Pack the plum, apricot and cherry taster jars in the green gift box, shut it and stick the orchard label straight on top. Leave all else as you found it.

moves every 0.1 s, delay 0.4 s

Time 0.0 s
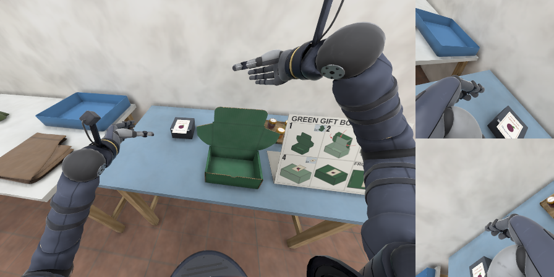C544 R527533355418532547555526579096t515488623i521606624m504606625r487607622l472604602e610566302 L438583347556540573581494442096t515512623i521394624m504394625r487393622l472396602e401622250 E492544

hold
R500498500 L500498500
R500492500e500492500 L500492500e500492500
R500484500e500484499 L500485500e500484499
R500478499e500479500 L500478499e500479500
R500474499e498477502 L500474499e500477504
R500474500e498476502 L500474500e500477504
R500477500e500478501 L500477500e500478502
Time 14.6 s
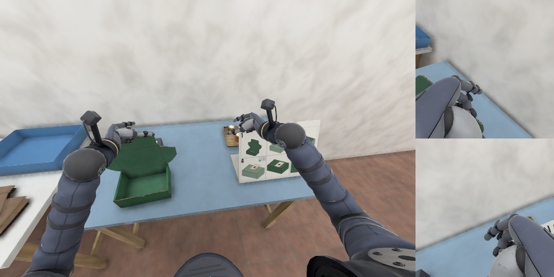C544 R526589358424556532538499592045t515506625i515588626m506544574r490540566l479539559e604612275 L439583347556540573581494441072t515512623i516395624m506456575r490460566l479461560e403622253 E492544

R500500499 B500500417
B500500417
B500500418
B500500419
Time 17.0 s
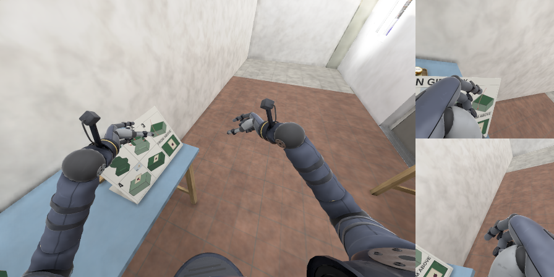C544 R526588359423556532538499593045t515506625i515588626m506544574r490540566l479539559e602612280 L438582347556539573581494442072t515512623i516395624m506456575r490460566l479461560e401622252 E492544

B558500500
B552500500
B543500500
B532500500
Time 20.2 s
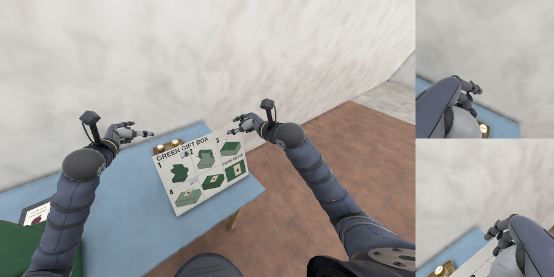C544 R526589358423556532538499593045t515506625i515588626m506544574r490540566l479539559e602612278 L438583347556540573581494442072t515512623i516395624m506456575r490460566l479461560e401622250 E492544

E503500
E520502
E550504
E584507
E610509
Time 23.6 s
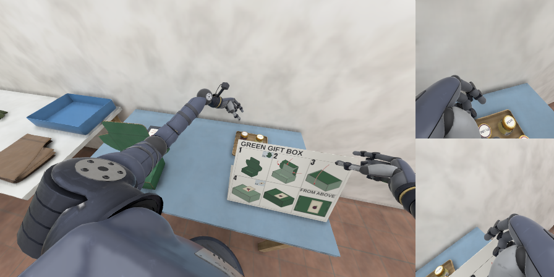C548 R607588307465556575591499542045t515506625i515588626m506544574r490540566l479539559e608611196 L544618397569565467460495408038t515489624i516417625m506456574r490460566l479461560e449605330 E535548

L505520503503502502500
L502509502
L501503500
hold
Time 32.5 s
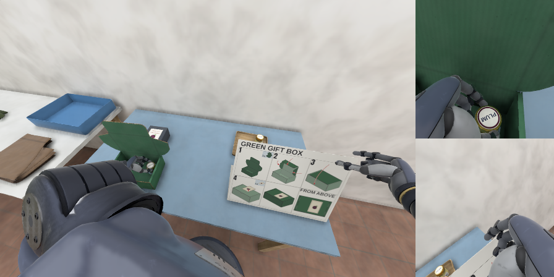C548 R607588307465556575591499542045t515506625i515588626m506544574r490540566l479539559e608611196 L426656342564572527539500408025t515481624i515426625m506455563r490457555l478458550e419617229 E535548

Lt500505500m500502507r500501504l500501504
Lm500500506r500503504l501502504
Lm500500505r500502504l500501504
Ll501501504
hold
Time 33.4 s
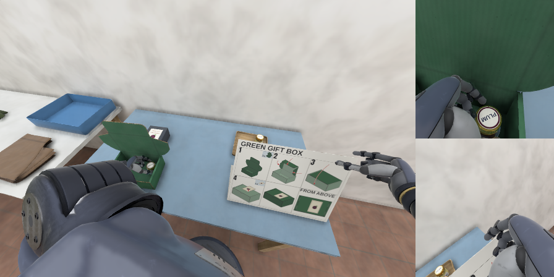C548 R607588307465556575591499542045t515506625i515588626m506544574r490540566l479539559e608611196 L426656342564572527539500408038t515490624i515417625m506457573r490461563l478461557e419617229 E535548

L519472490499509499500
L529475485499513499500
L536478483499516498500e492492497
L539480484499517498500
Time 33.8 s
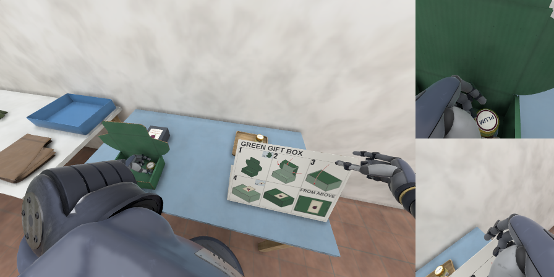C548 R607588307465556575591499542045t515506625i515588626m506544574r490540566l479539559e608611196 L427652342564572526538500407038t515490624i515417625m506457574r490461565l479461559e418615228 E535548

L542481487498517498500
L544481489497517497500
L545482493497516498500
L546484497498515498500
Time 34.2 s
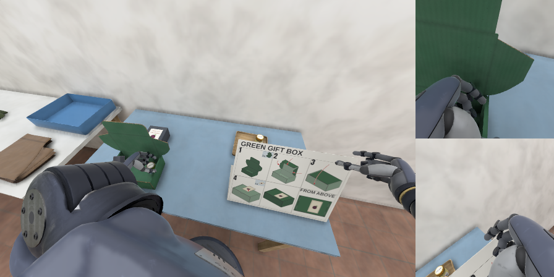C548 R607588307465556575591499542045t515506625i515588626m506544574r490540566l479539559e608611196 L436642336568571516524499403038t515490624i515417625m506457574r490460566l479461560e414611225 E535548

L547486502498514498500
L547487507498512499500
L547489512498510500500
L547492516499508501500e506519553
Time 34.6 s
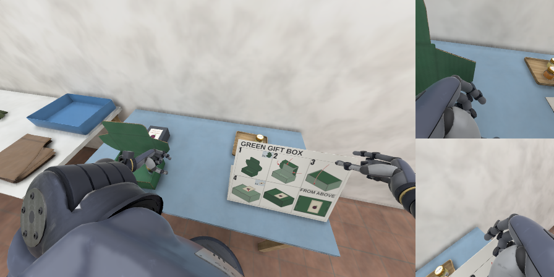C548 R607588307465556575591499542045t515506625i515588626m506544574r490540566l479539559e608611197 L458632330572569493496495400038t515490624i515417625m506457574r490460566l479461560e409610231 E535548

L546495520500506501500e513519554
L544497523500505501500e518516553
L543500525501504501500
L542502527501502502500
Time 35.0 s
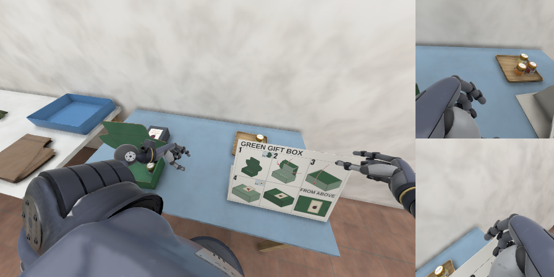C548 R607588307465556575591499542045t515506625i515588626m506544574r490540566l479539559e608611197 L476627331571568479479492403038t515490624i515417625m506457574r490460566l479461560e406616249 E535548

L540504528501501502500
L539506529502501501500
L539509529503500501500
L539510529
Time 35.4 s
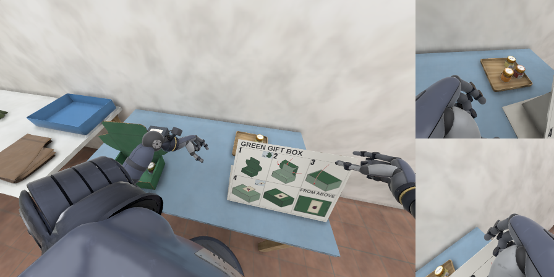C548 R607588307465556575591499542045t515506625i515588626m506544574r490540566l479539559e608611196 L498626341567569472469492405038t515490624i515417625m506457574r490460566l479461560e413623272 E535548

L539512529502500500500
L538514529503500500500
L538515528503500500500
L538516527503500499500
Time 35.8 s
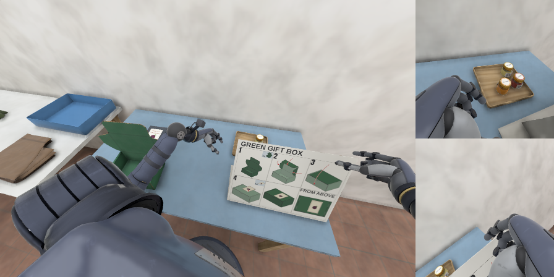C548 R607588307465556575591499542045t515506625i515588626m506544574r490540566l479539559e608611196 L515629353564571472468493406038t515490624i515417625m506457574r490460566l479461560e426626290 E535548

L537516526
L536516524502500498500
L530514520502500498500
L520510513502500499500
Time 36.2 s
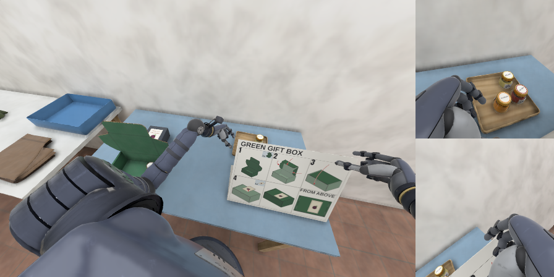C548 R607588307465556575591499542045t515506625i515588626m506544574r490540566l479539559e608611196 L532634366564573474467495406038t515490624i515417625m506457574r490460566l479461560e441627300 E535548

L511506507
hold
hold
hold
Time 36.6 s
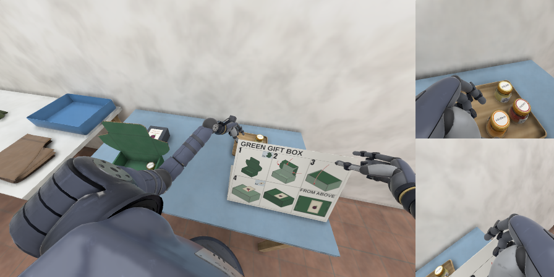C548 R607588307465556575591499542045t515506625i515588626m506544574r490540566l479539559e608611196 L547641377565572475466498406038t515490624i515417625m506457574r490460566l479461560e455625307 E535548

L504505499
L509511497500500499500
L515518495
L517522494
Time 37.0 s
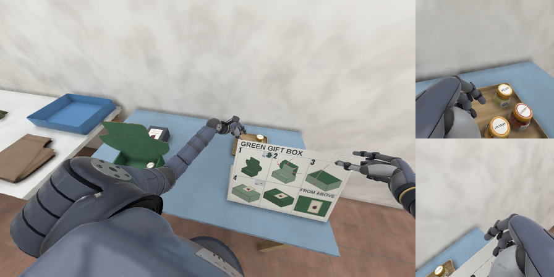C548 R607588307465556575591499542045t515506625i515588626m506544574r490540566l479539559e608611196 L550642379565572476466500406038t515490624i515417625m506457574r490460566l479461560e458624308 E535548

L514522495
L509519497
L504514498
L502509499
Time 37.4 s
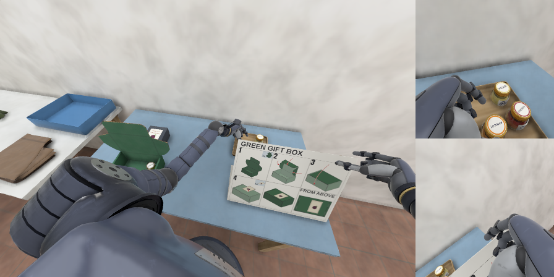C548 R607588307465556575591499542045t515506625i515588626m506544574r490540566l479539559e608611196 L554647378566572476466500406038t515490624i515417625m506457574r490460566l479461560e461625307 E535548

L500505499
Le497500502
hold
hold
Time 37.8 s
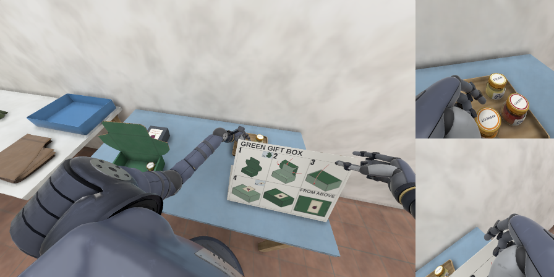C548 R607588307465556575591499542045t515506625i515588626m506544574r490540566l479539559e608611196 L558655376566572476466500406038t515490624i515417625m506457574r490460566l479461560e464626305 E535548

hold
hold
Lt500492500i500509500
Lt500488500i500512500
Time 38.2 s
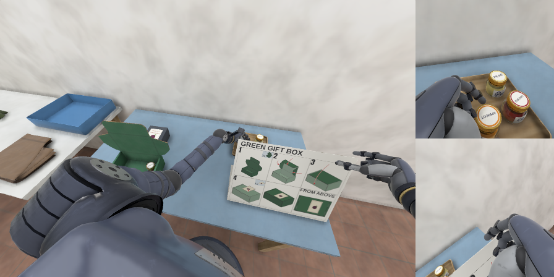C548 R607588307465556575591499542045t515506625i515588626m506544574r490540566l479539559e608611197 L558656376566572476466500406038t515490624i515417625m506457574r490460566l479461560e463626306 E535548

Lt500489500i500512500
Lt500498500i500501500
Lt500498499i500504499r500500499l500500499
L500500500t500491498i501511498m500500497r500500497l501500498
Lt501485497i502516496l501500497
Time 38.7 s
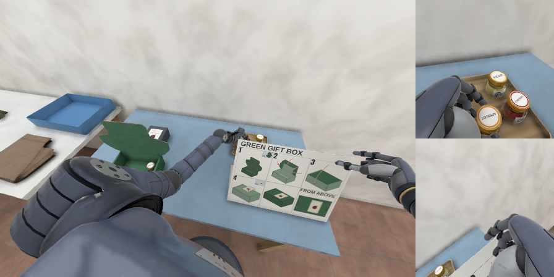C548 R607588307465556575591499542045t515506625i515588626m506544574r490540566l479539559e608611196 L558656376566572476466500406025t515482625i515426625m506457574r490460566l479461560e463626306 E535548

Lm500500497r500500497
Lt501483497i502517496m500500497r500500497l501500497
Lm500500497r500500497
Lm500500497r500500497l500500498
Lm500500497r500500497l500500498
hold
L500497500m500500497r500499498l500499498
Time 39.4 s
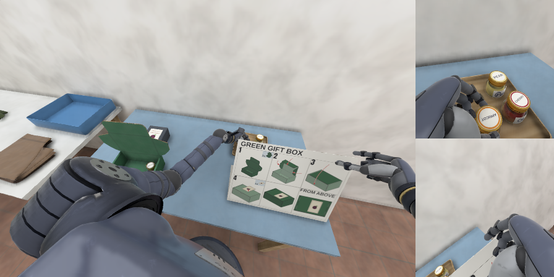C548 R607588307465556575591499542045t515506625i515588626m506544574r490540566l479539559e608611196 L558656376566572476466500406024t515481624i516428625m506457571r490460562l479461557e463625306 E535548

L500491500
L495484498
L487479495t502482496m500499498r499499499l500499499
L476479490500501500500
L465482485500502499500
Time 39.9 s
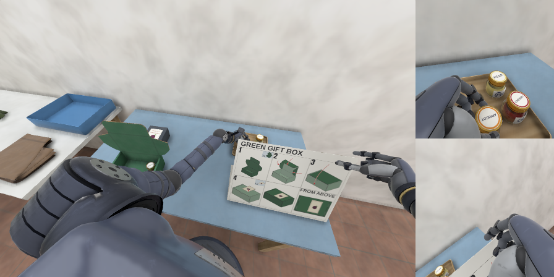C548 R607588307465556575591499542045t515506625i515588626m506544574r490540566l479539559e608611196 L558656376566572476466500406023t515481624i515428625m506457566r491460558l479461553e463625306 E535548

L458485481m500499500r500499499l500499499
L456486479499502500500
L456486477499503500500
L457486475
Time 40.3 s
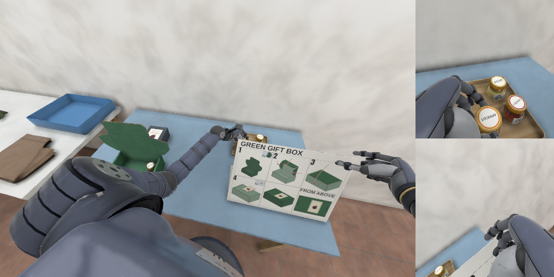C548 R607588307465556575591500542045t515506625i515588626m506544574r490540566l479539559e608611196 L554649374566572476466500406024t515481624i515428625m506456563r490459557l479460552e458626304 E535548

L458487474499502500500
L459487473500502500500
L460486471500502500500
L460486470
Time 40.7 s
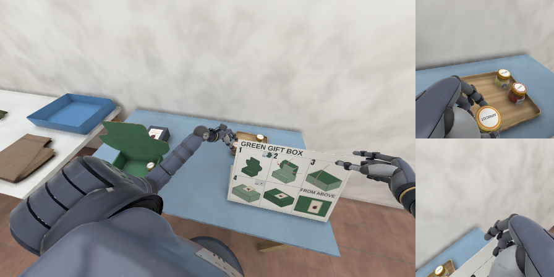C548 R607588307465556575591499542045t515506625i515588626m506544574r490540566l479539559e608611196 L534642365565571475464500407024t515480624i515428625m506455563r490458556l478458551e440628298 E535548

L460487470
L460488470
L459488471e467482464
L458489473e470480460
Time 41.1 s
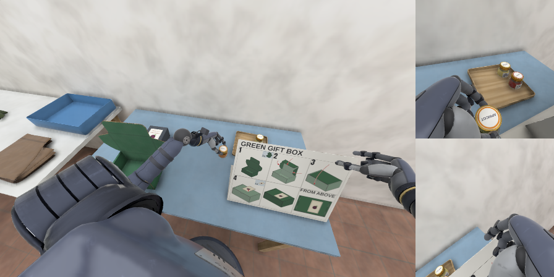C548 R607588307465556575591499542045t515506625i515588626m506544574r490540566l479539559e608611196 L518637355565572474462500408024t515480624i515428625m506455563r490458556l478458551e421625288 E535548

L456491476e473476459
L454492479500500500500e476475457
L452494483500499500500
L450497487t503483496r500499500
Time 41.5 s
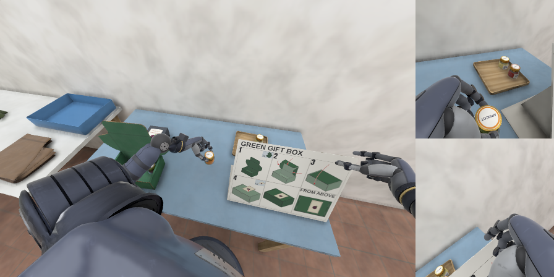C548 R607588307465556575591499542045t515506625i515588626m506544574r490540566l479539559e608611196 L499630340564572473461500408024t515480624i515428625m506455563r490458556l478458551e405617273 E535548

L448499492499499500500
L447501496500498499500e500488471
L447502500500498499500e510502477
L448504502e509505487
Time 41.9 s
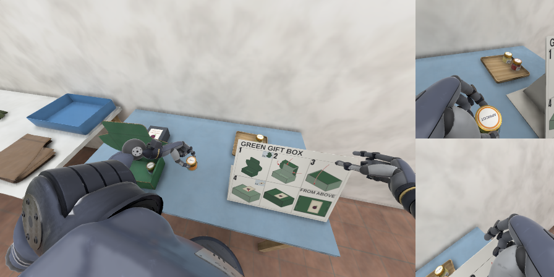C548 R607588307465556575591499542045t515506625i515588626m506544574r490540566l479539559e608611196 L479627331564572474462500407024t515480624i515428625m506455563r490458556l478458551e395607255 E535548

L448505504500499500500
L447507506
L448507507500499500500
L449507507
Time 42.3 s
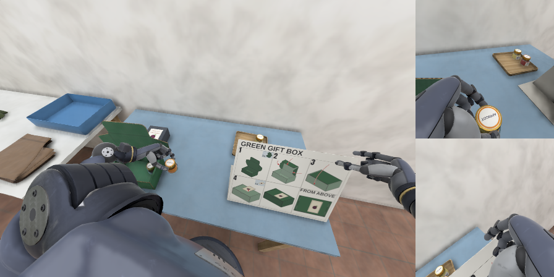C548 R607588307465556575591499542045t515506625i515588626m506544574r490540566l479539559e608611196 L457627329565571475464500407024t516480624i515428625m506455563r490457556l478458551e395603242 E535548

L451507507500499501500
L454507507
L463506506
L474504504
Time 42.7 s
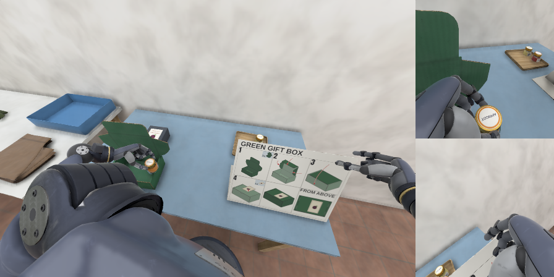C548 R607588307465556575591499542045t515506625i515588626m506544574r490540566l479539559e608611196 L434630331566571476466501406024t516480624i515428625m506455563r490457556l478458551e395602241 E535548

L485502502
L495500501
hold
Lt501483497
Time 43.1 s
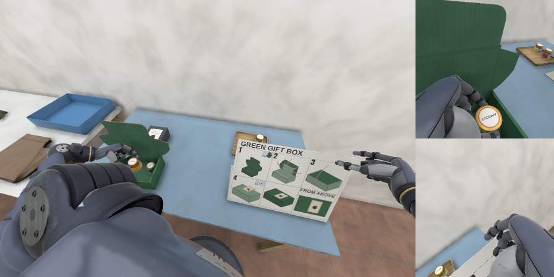C548 R607588307465556575591499542045t515506625i515588626m506544574r490540566l479539559e608611196 L415633334566572477466501406024t516480624i515428625m506455563r490457556l478458551e392600246 E535548

hold
L501504499
L503510499500499500500
L506519499
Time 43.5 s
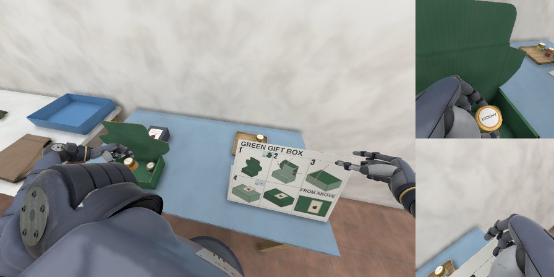C548 R607588307465556575591499542045t515506625i515588626m506544574r490540566l479539559e608611196 L411633334566572477466500406024t516480624i515428625m506455563r490457556l478458551e391600248 E535548

L507529499
L506534499
L503534500
L501528500
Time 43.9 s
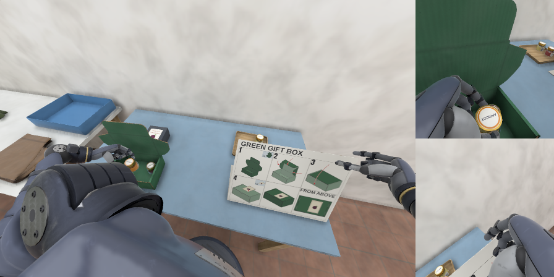C548 R607588307465556575591499542045t515506625i515588626m506544574r490540566l479539559e608611196 L411635334566572477467500406024t516480624i515428625m506455563r490457556l478458551e392601248 E535548

L500520500
L500513500
L500507500e499499501
L500504499
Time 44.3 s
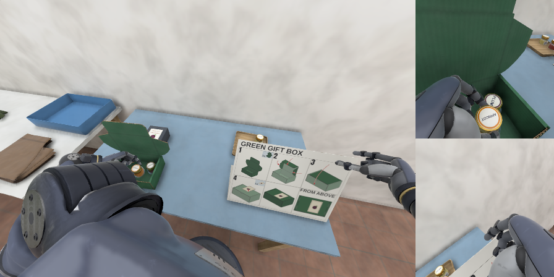C548 R607588307465556575591499542045t515506625i515588626m506544574r490540566l479539559e608611196 L414649334566572477467500406024t516480624i515428625m506455563r490457556l478458551e396606249 E535548

hold
hold
hold
Lt500491499i501509499
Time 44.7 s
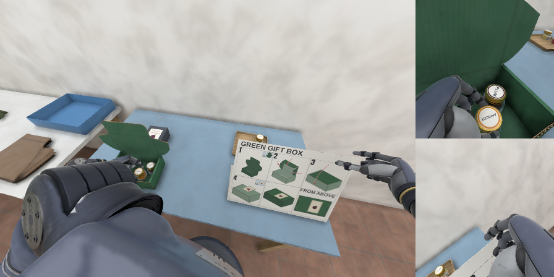C548 R607588307465556575591499542045t515506625i515588626m506544574r490540566l479539559e608611196 L414656334566572477467500406024t516480624i515428625m506455563r490457556l478458551e397608250 E535548

Lt501500500i500501500
Lt500501500i500499500
Lt500503500i500497500
L500500500499500500500t500503500i500497500
Lt500507500i500492500m500501503r500501502l500501501
Lm500501506r500503503l501502505
Lm500500506r500502506l500501504
Li500498500m500500506r500501504l501502504
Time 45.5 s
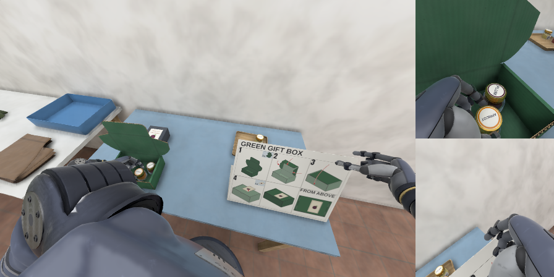C548 R607588307465556575591499542045t515506625i515588626m506544574r490540566l479539559e608611196 L414656334566572477467500406027t516482624i515426625m506455563r490457556l478458551e397608250 E535548

Lm500501505r500500503l501501504
Lm500501504r500500502l501501504
Lr500500502
L500496500t499500500m500500501r500500502
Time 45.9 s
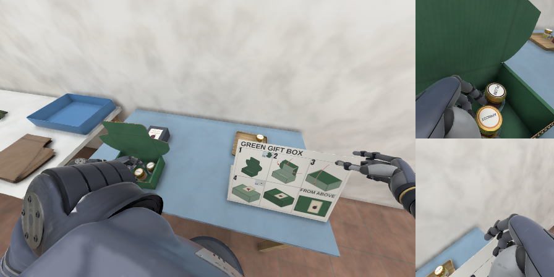C548 R607588307465556575591499542045t515506625i515588626m506544574r490540566l479539559e608611196 L414656334566572477467500406037t516489624i515418625m506456568r490460560l478460554e397608250 E535548

L501489500r500500502
L506479498501501501500r500500502
L514470496501502501500
L525467493501503502500
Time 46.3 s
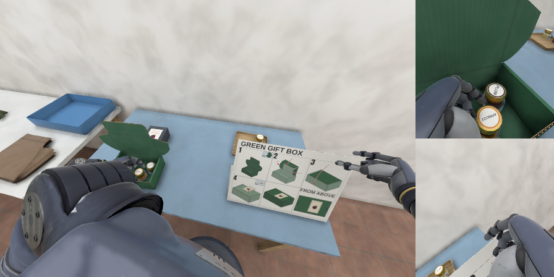C548 R607588307465556575591499542045t515506625i515588626m506544574r490540566l479539559e608611196 L414656334566572477467500406038t516490624i515417625m506457573r490460563l479461559e397608250 E535548

L535468491501504502500
L542470491501505502500
L544472492502506502500
L545473493502507502500e506507500
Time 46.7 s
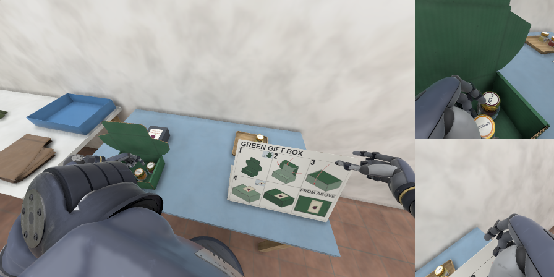C548 R607588307465556575591499542045t515506625i515588626m506544574r490540566l479539559e608611196 L417648333565573477466500406038t515490624i515417625m506457574r490460566l479461559e395605247 E535548

L546474495502507503500e506510507
L547476499502506503500
L547478502502507503500
L548481505502507502500
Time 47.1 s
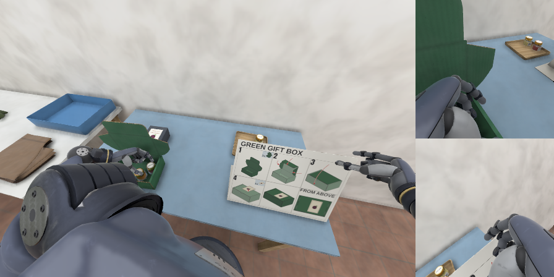C548 R607588307465556575591499542045t515506625i515588626m506544574r490540566l479539559e608611197 L433635329560576474459501409038t515490624i515417625m506457574r490460566l479461559e395602242 E535548

L549484509502507502500
L550487514503507502500
L550490517503507502500
L549494520502507502500
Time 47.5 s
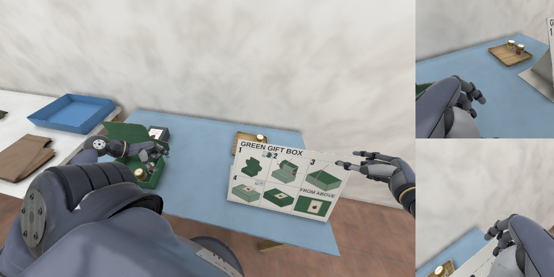C548 R607588307465556575591499542045t515506625i515588626m506544574r490540566l479539559e608611197 L454624328553580470450501414038t515490624i515417625m506457574r490460566l479461559e395605248 E535548

L548498523502507502500
L546501525502507502500
L545504526502506501500e521497557
L545507527502505501500e530503550
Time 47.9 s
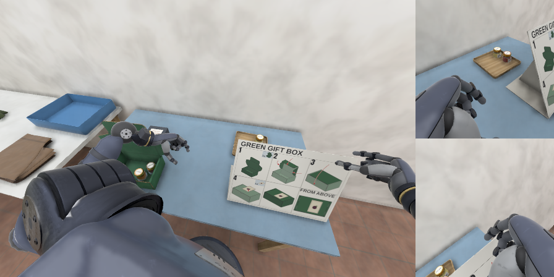C548 R607588307465556575591499542045t515506625i515588626m506544574r490540566l479539559e608611196 L475619334546583468440502420038t515490624i515417625m506457574r490460566l479461559e393605270 E535548

L545509527502505501500e537508544
L545510527502505501500e543512537
L546512527502505501500
L546513527502505501500
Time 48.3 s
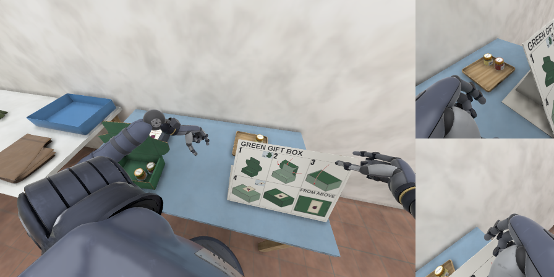C548 R607588307465556575591499542045t515506625i515588626m506544574r490540566l479539559e608611196 L496619344540585465432501427038t515490624i515417625m506457574r490460566l479461559e398603297 E535548

L546514526502504501500
L546515524502504502500
L547516523503504502500
L548516522504504502500
